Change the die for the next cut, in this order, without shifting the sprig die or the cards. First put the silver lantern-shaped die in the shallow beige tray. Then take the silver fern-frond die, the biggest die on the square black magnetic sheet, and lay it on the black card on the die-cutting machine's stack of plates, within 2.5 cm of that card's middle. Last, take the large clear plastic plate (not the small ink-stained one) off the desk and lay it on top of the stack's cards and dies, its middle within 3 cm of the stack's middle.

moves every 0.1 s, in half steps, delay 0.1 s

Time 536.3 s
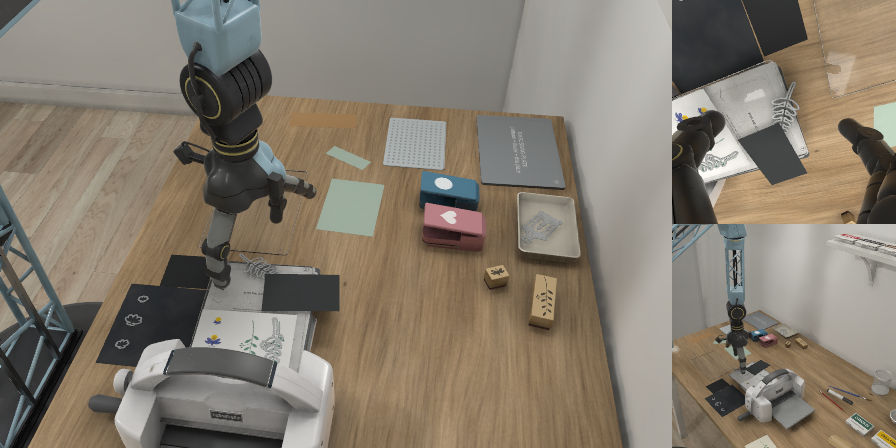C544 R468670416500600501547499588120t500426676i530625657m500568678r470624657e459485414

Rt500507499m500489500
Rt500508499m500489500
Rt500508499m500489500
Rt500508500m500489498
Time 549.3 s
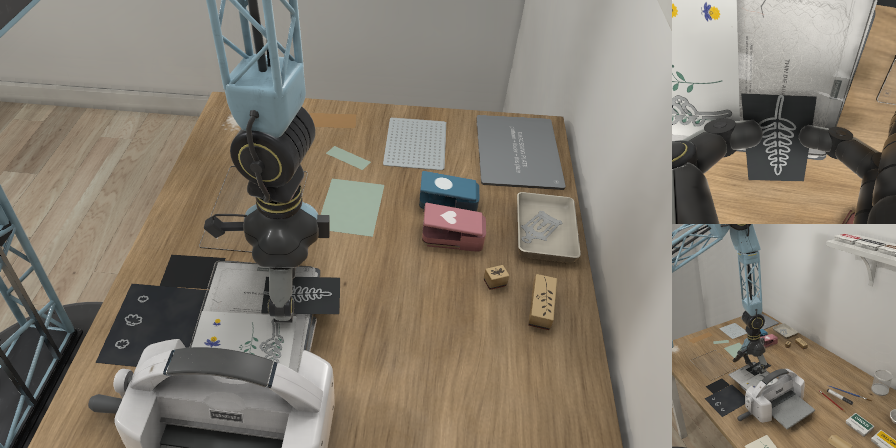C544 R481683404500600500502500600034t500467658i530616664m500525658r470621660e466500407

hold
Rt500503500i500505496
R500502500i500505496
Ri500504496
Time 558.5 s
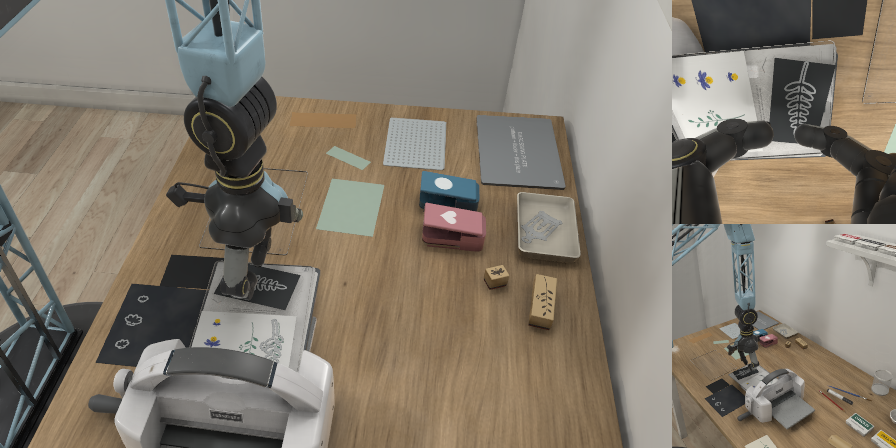C544 R470672403500600500523500597020t500478658i530625657m500520660r470622660e459488406

R505502493500534500500
R507500493500536500500
R507502493500538500500
R507502493498538500500
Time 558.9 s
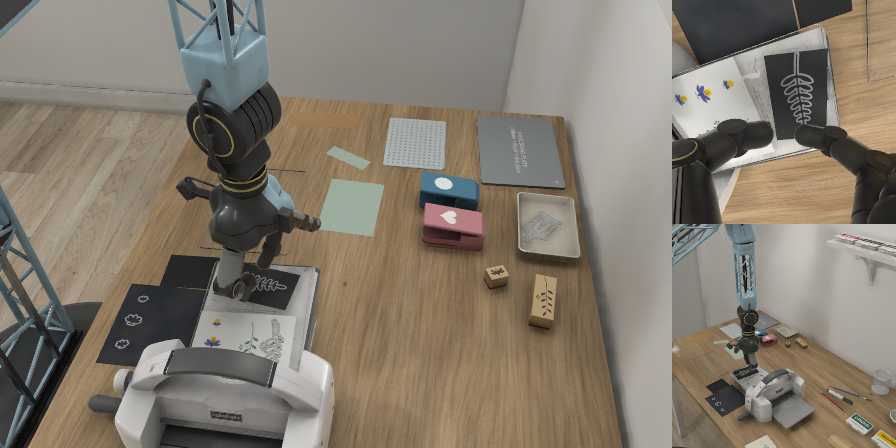C544 R471672401500600500546500589020t500478658i530625657m500520660r470622660e459489405

R505502495498536500500
R505502495500536500500
R505502493500536500500
R507502493500536500500
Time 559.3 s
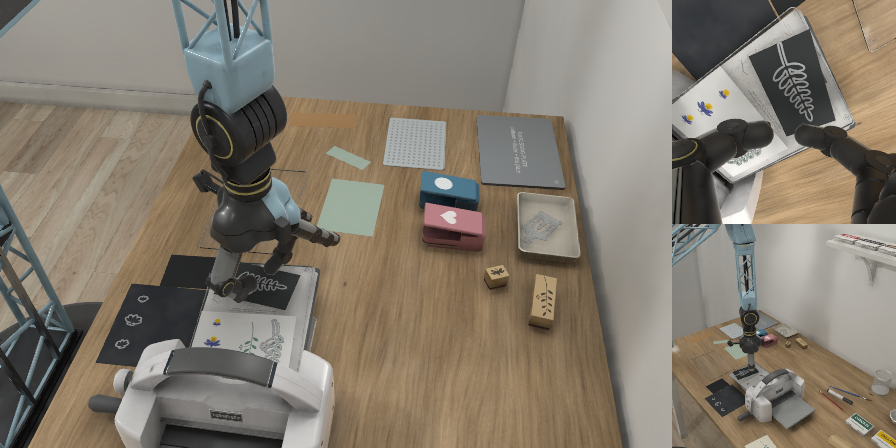C544 R473673400500600500568500573020t500478658i530625657m500520660r470622660e459489405

R509502495500536500500
R507502493498538500500
R506504489498536500500
R506508487500532498500
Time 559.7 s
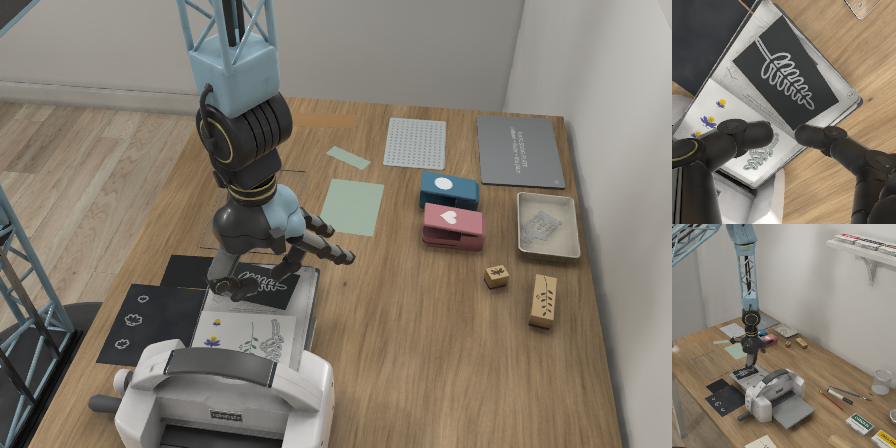C544 R474673398500600499586500552020t500478658i530625657m500520660r470622660e460490406

R506510485500530498500
R507510481500530498500
R508510483500530498500
R508512483500532498500
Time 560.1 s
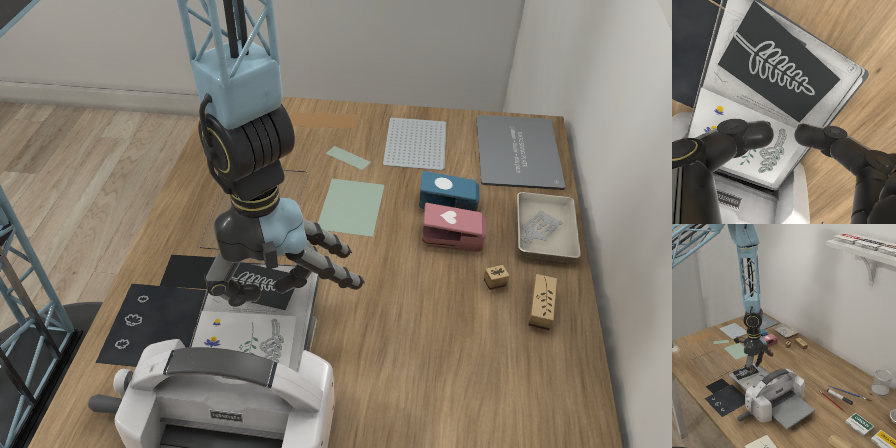C544 R476675395501600499595499530020t500478658i530625657m500520660r470622660e460492403

R509512481500532498500
R509512481500530498500
R508512483500530498500
R506512483500528498500
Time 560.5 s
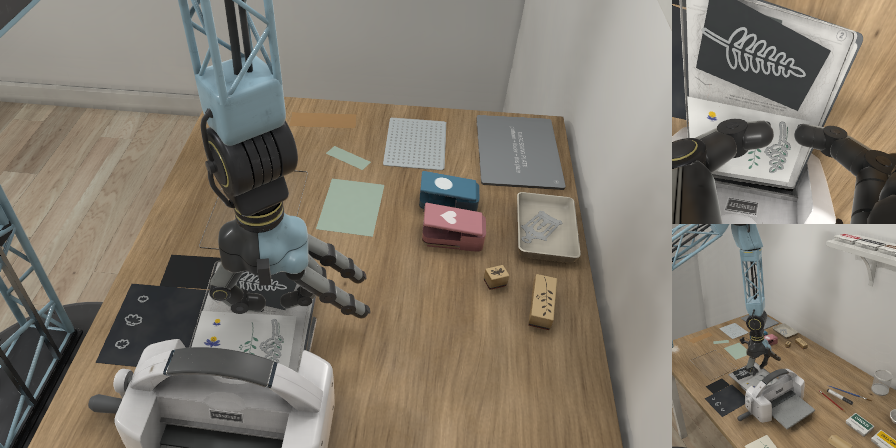C544 R478678391502600500600498507020t500478658i530625657m500520660r470622660e461495399

R504508486498522498500
R503506490498516498500
hold
hold
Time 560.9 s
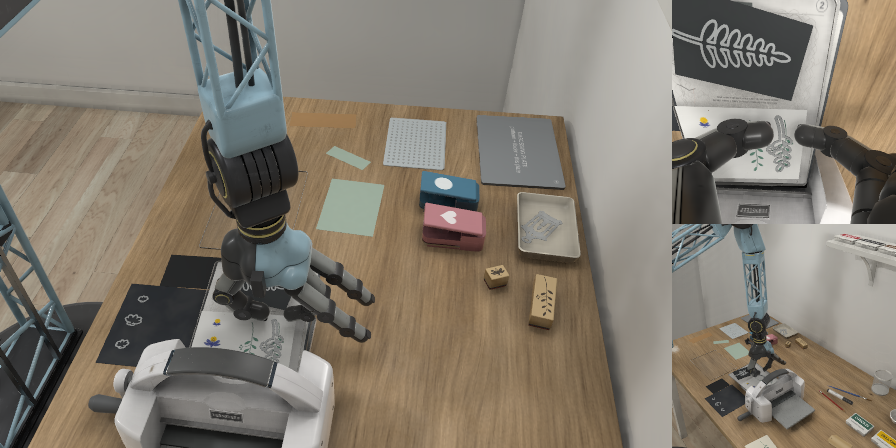C544 R479680388503600499599497490020t500478658i530625657m500520660r470622660e461497397

hold
R499504496502500500500t500498500m500502500
R495510491t500497500m500503500
R495514491
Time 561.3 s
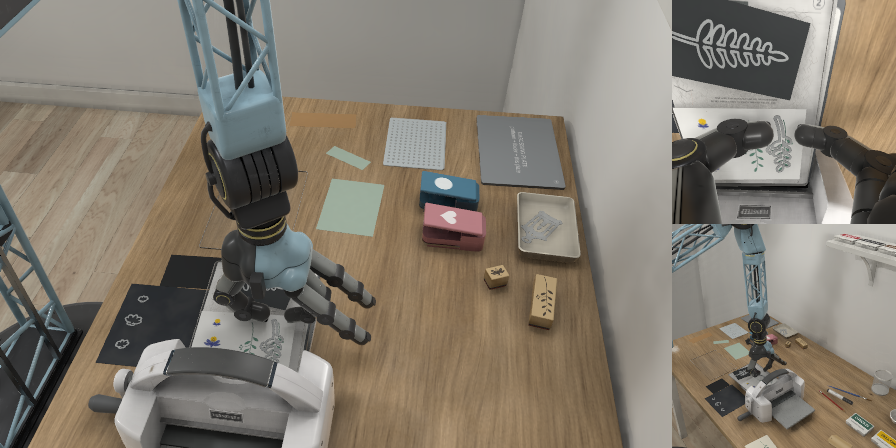C544 R479680388503600499599497489020t500477658i530625657m500521660r470622660e461497396

R499512496
hold
R500502500
hold
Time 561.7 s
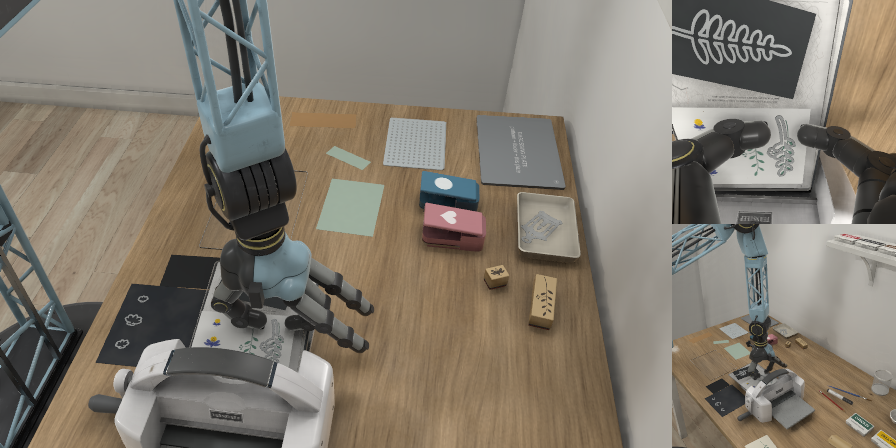C544 R478682387503600500599497489025t500475658i530625657m500523660r470622660e461499393

hold
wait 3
R500502500
hold
hold
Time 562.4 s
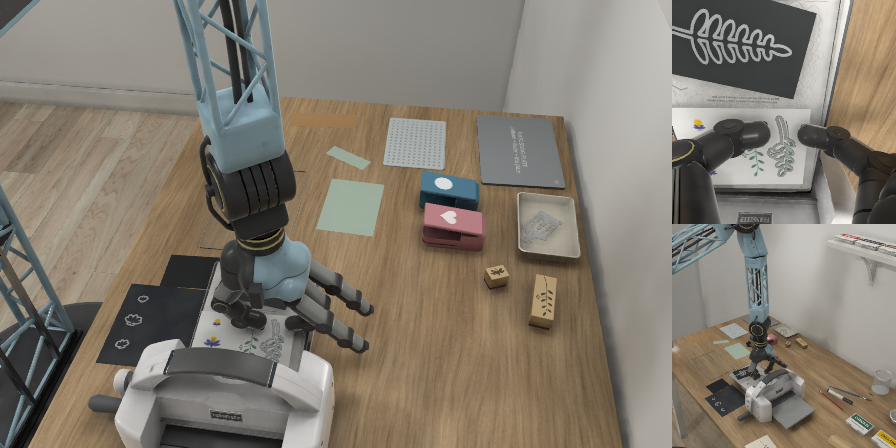C544 R478683387503600500599497489025t500475658i530625657m500523660r470622660e461499393

hold
R500502500
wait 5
Rt500499500
hold
hold
hold
R500498500
R502498500t500499501
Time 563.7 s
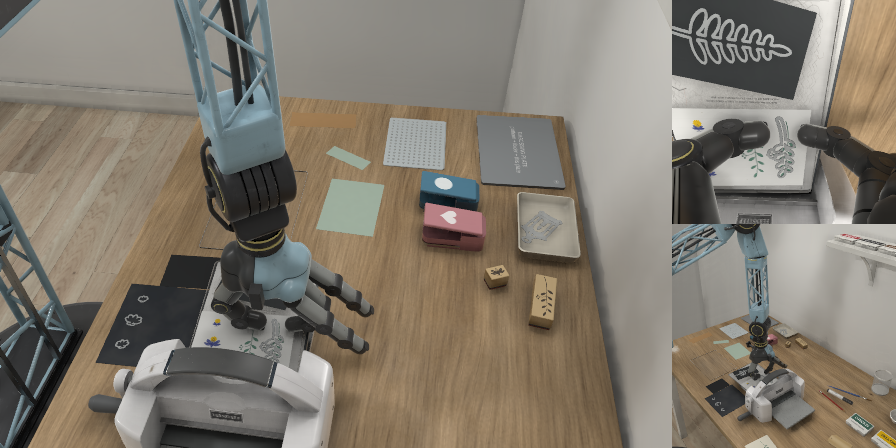C544 R478683387503600500599497489026t500474657i530625657m500523660r470622660e461500393

R504500499t500500501
R506500499
R506500499
R506500501
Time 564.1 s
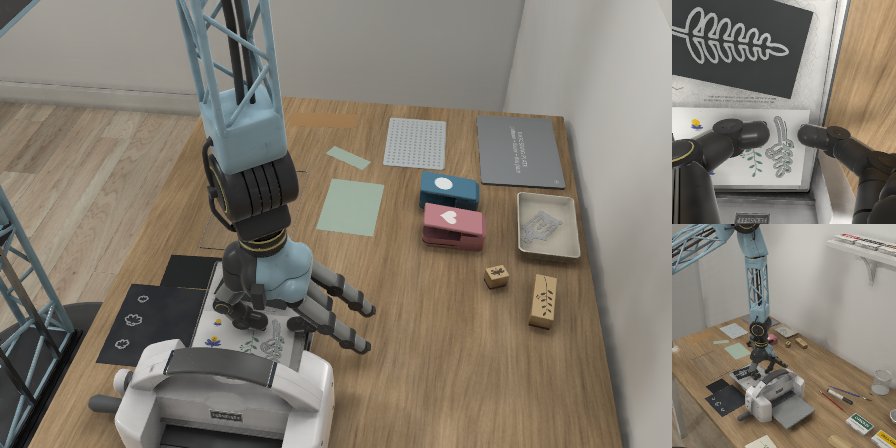C544 R479683387503600500599497489026t500474658i530625657m500523660r470622660e462500394

R504500501
hold
Rt500500499
hold
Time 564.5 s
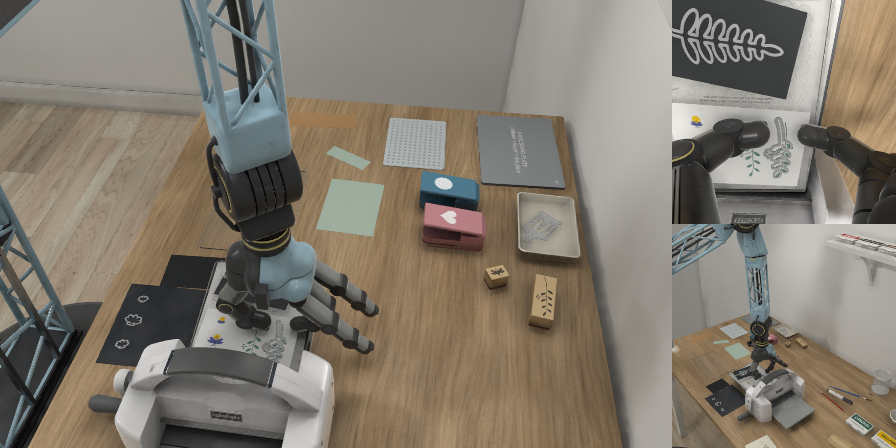C544 R480683387503600500599497489026t500474658i530625657m500523660r470622660e462500395

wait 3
R500500498501502506500
R500500498503502510500
R504498501501500508500
hold
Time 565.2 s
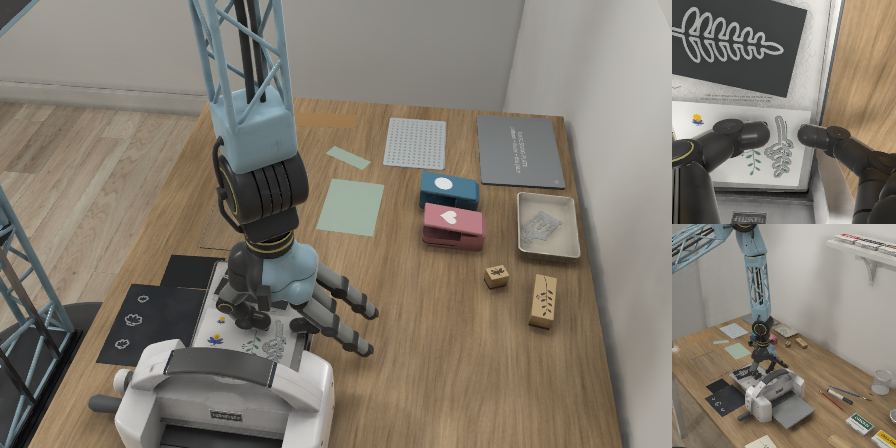C544 R480683387500600501599500488026t500474657i530625657m500523660r470622660e464500400

hold
hold
hold
hold
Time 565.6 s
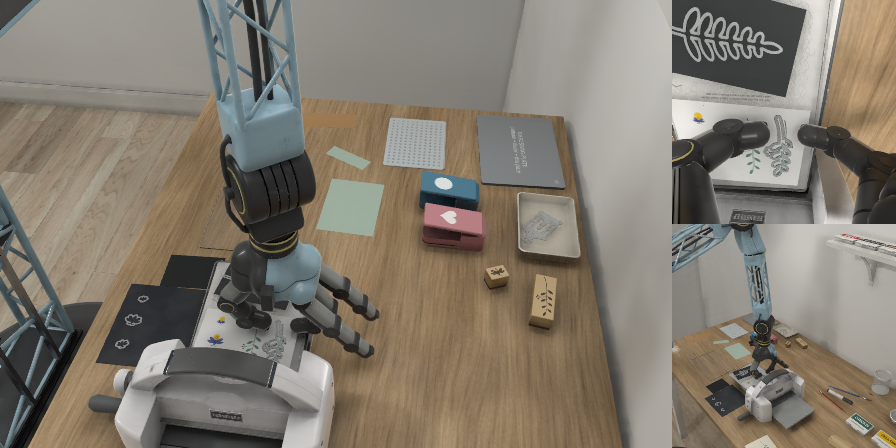C544 R480683386498600500599502489026t500474657i530625657m500523660r470622660e465501403

hold
R500502500
hold
hold
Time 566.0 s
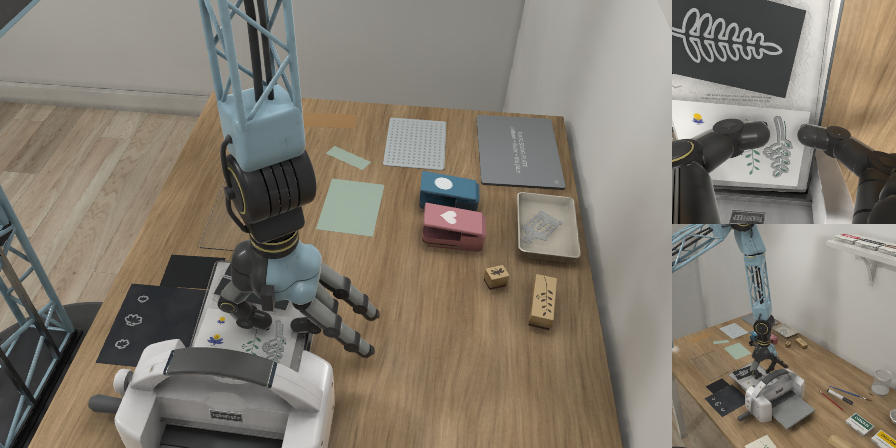C544 R480683387498600500599502489026t500474657i530625657m500523660r470622660e465501403

R500500500
hold
R500502500
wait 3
Rm500501501
hold
hold
R500500500
hold
Rm500501501
hold
Rt500503501m500497501r500503497
Rt500502500i500499501m500497499r500502498
Rt500506498i500496503m500490496r500499500
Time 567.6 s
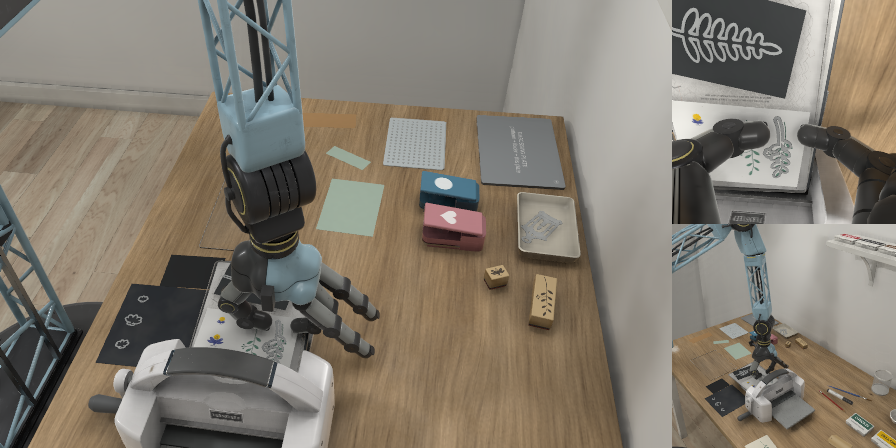C544 R480683387498600500599502489025t500475657i530625657m500523660r470622660e465501403

Rt500502500i500501500m500498500r500503497
Rt500503499i500499501m500496499r500504497
R500500500t500507497i500495504m500491496r500502499
Rt500500501i500501500m500502502r500505496
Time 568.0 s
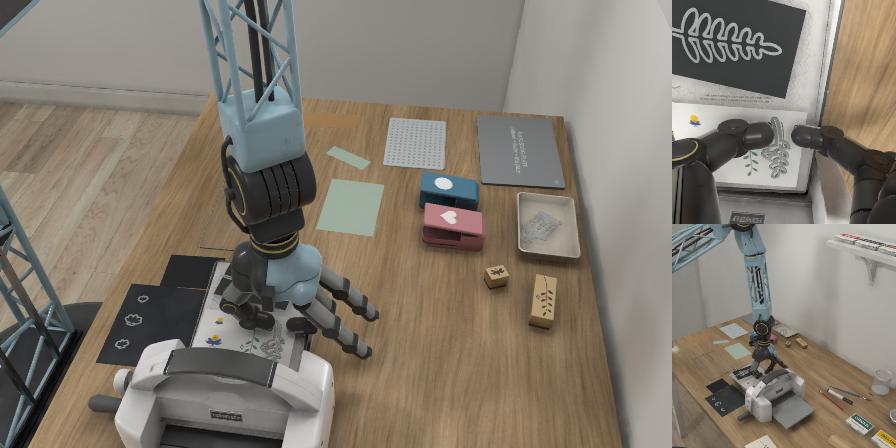C544 R480683387498600500599502489016t500478657i530624657m500517659r470620662e466501403

Rm500505503
hold
Rr500502498
R500502500m500503501
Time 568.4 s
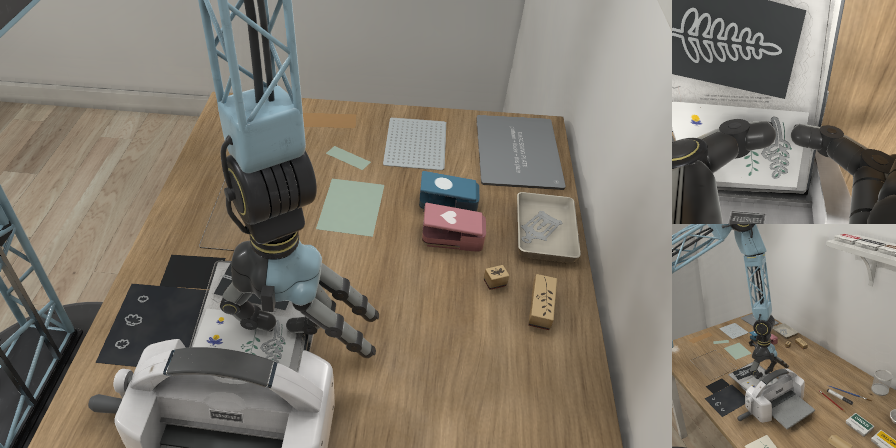C544 R480683387498600500599502489015t500479658i530624657m500517659r470624658e466501403

Rt500499500
hold
R500498500t500496501m500505501
R498498500500496500500
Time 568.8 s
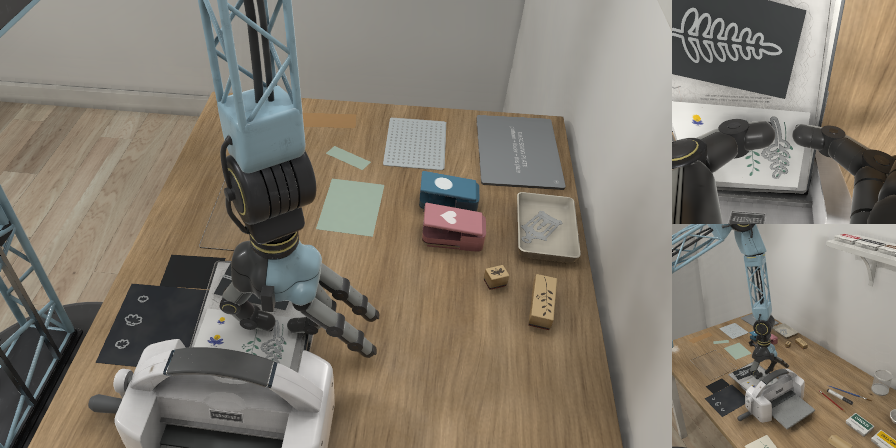C544 R480683387498600500599502489016t500479657i530624657m500519659r470625657e466501403

R498498502500494500500m500505501
R498498502500492500500t500499500m500501500
R500498500500492500500
R500500500500492500500m500498500
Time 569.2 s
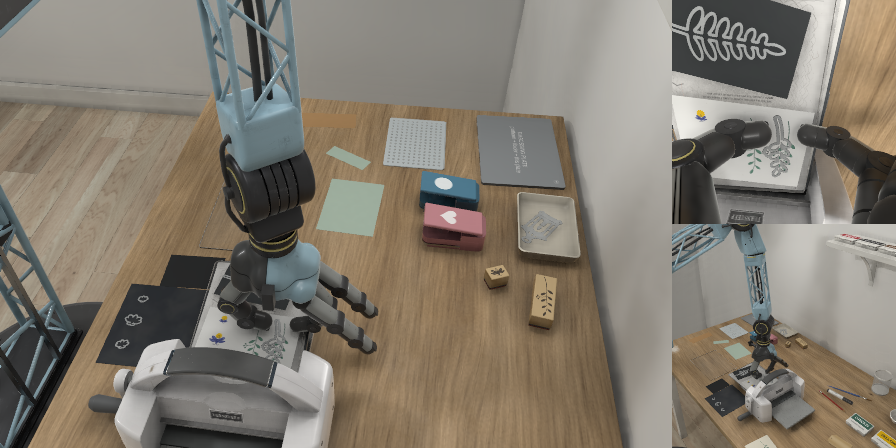C544 R480683387498600500600502492024t500476658i530624657m500523660r470625657e465501402

R502500500500492500500
R502500500500492500500t500501500
R500500500500492498500t500501500
R500500500500492498500t500500499
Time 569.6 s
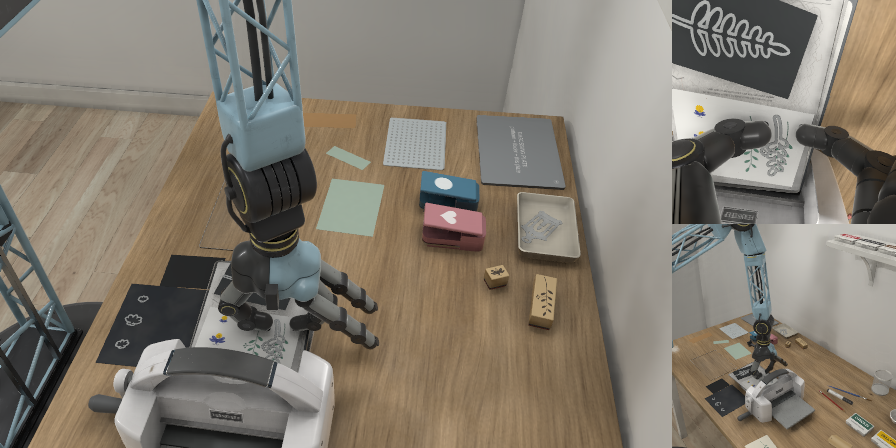C544 R480683387498600500600502498023t500476658i530624657m500522660r470625657e465501402

R500500500500494500500t500499500m500501500
hold
hold
hold
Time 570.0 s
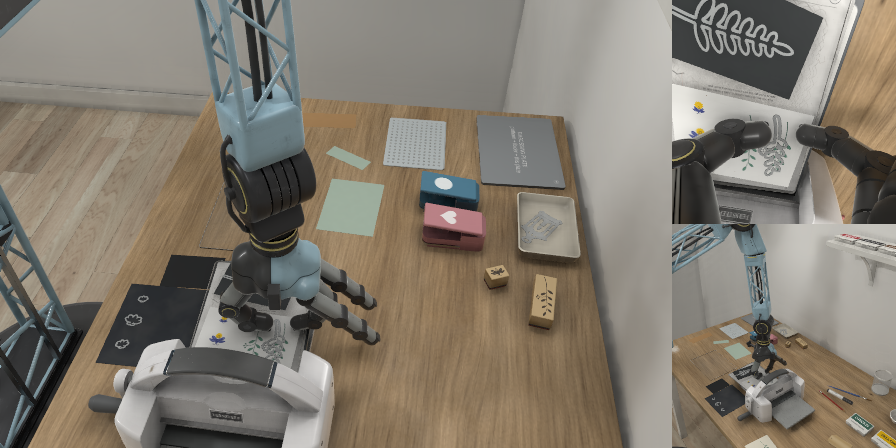C544 R480683387499600500600501503023t500476658i530624657m500522660r470625657e465500401

hold
hold
hold
hold
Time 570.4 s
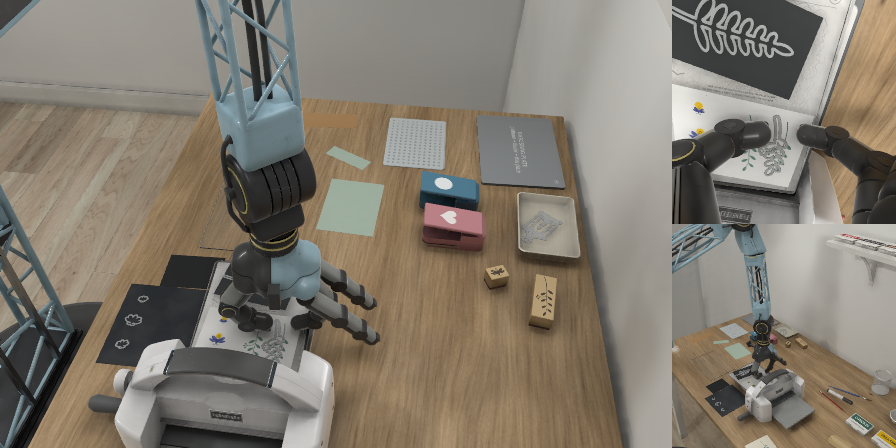C544 R480683387499600500600501503024t500475658i530624657m500522660r470625657e465501401

R500502500
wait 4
R500502500
hold
R500500500
hold
hold
hold
Rm500500501
hold
hold
hold
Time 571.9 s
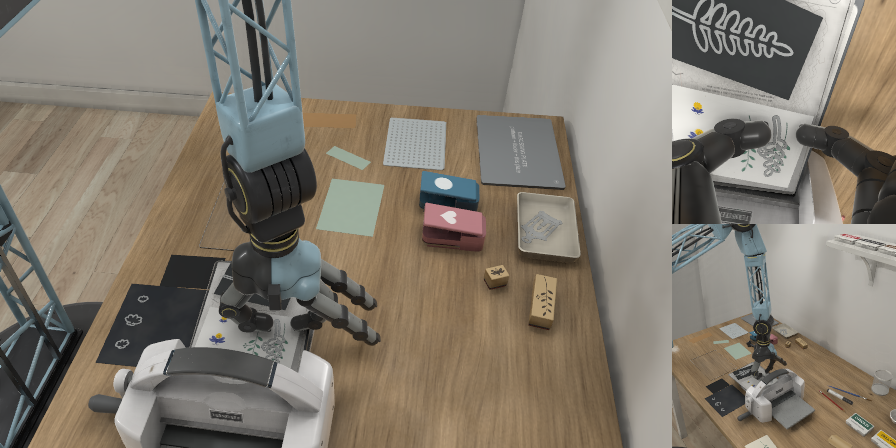C544 R480683387499600500600501503023t500475658i530624657m500522660r470625657e465501401

Rm500499500
Rt500504500m500496500
Rt500505500m500495500
Rt500505500m500495500
Rt500504500m500495500
Rt500503500m500495500
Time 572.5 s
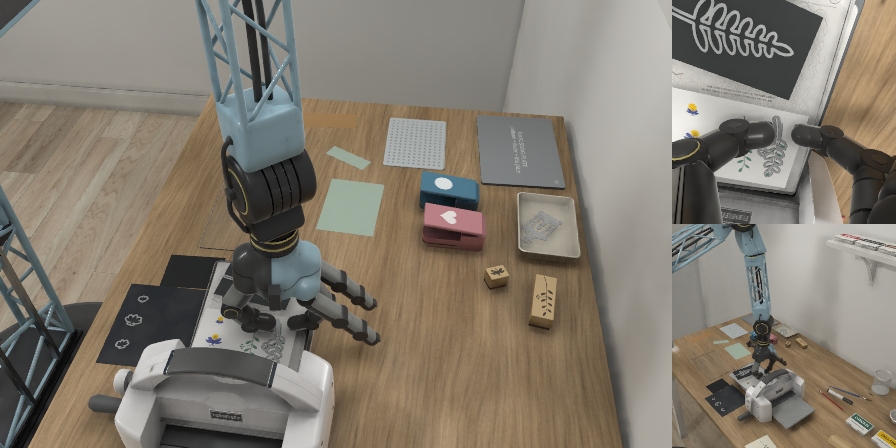C544 R480683387499600500600501503014t500480658i530624657m500517660r470625657e465501401

Rt500503500m500495500
Rt500504500m500495500
Rt500504500m500495500
Rt500504500m500495500
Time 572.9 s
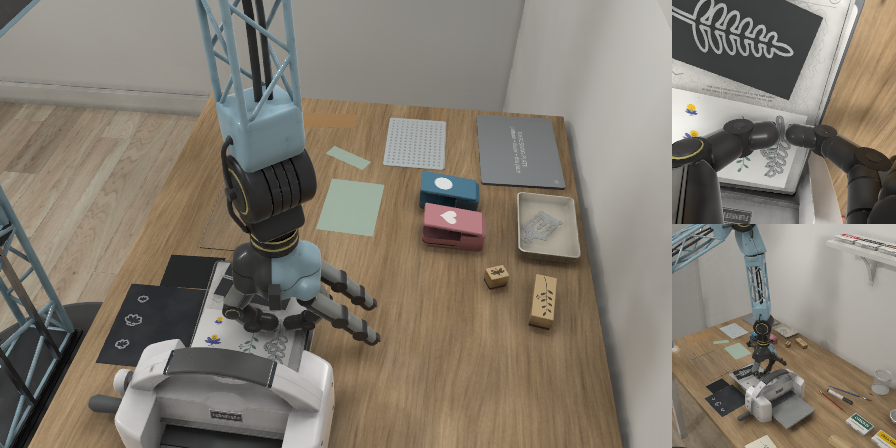C544 R480683387499600500600501503004t500484658i530624657m500511660r470625657e465501401

Rt500504500m500495500
R498502500t500501499i500499501m500497498r500498501
Rt500503498i500493506m500495497r500493506
Rm500496498r500493506
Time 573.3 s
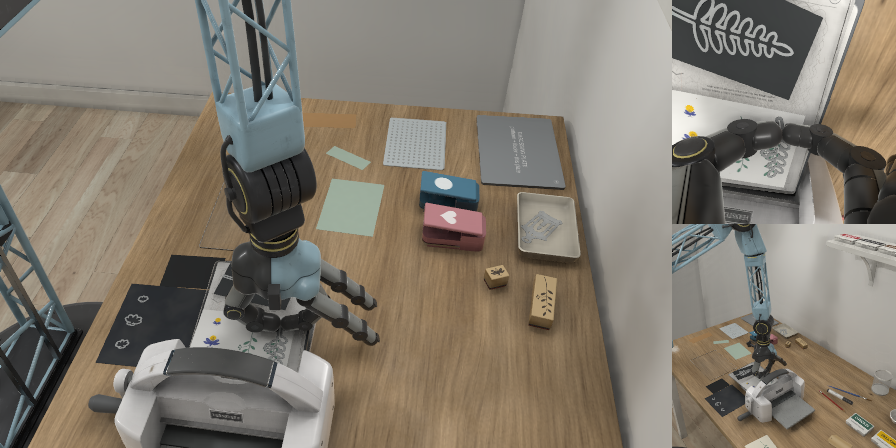C544 R480683387499600500600501503000t500486658i530624658m500508660r470623658e465501401

Ri500492506m500497499r500493505
Ri500493505m500497499r500492506
R500500500500502500500i500493505r500492505
R500500500500506500500t500501500m500498499r500495504
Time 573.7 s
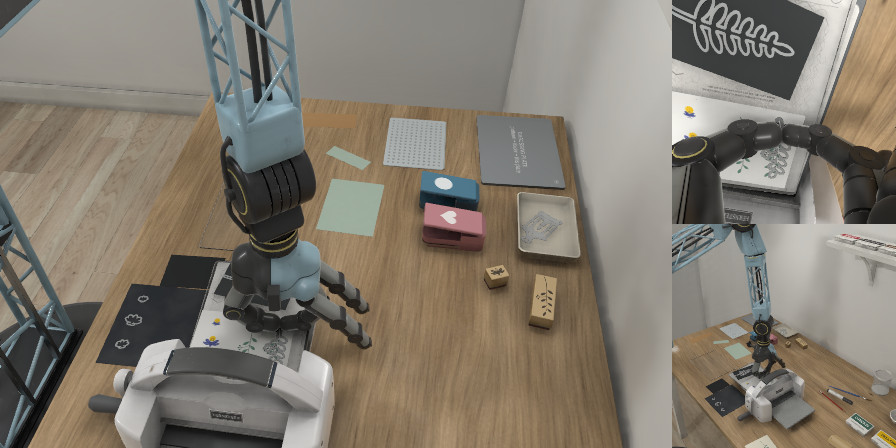C544 R480683387499600500600501503000t500487657i530614665m500507659r470614665e465501401

R500500500500508500500
R500500500500510500500
R500500498500510500500
R500500498500510500500
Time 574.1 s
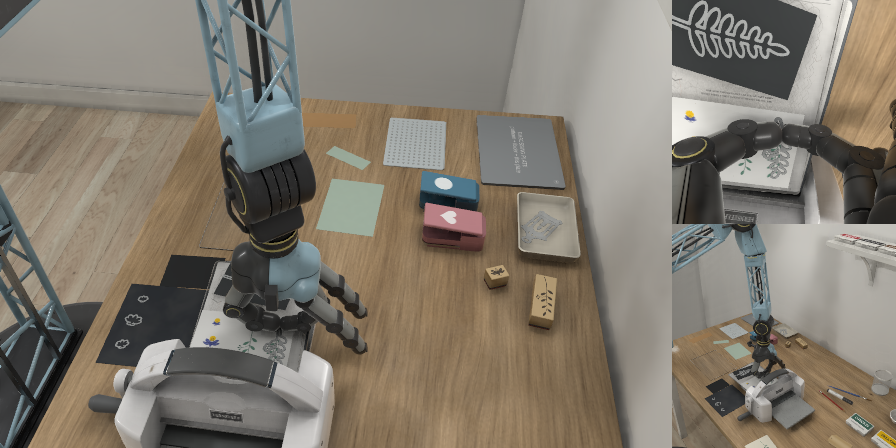C544 R480683387499600500600501496000t500487657i530611668m500507659r470610668e465501402

hold
Ri500499500m500497499
Rt500502499i500498501r500499501
Ri500497502r500498501
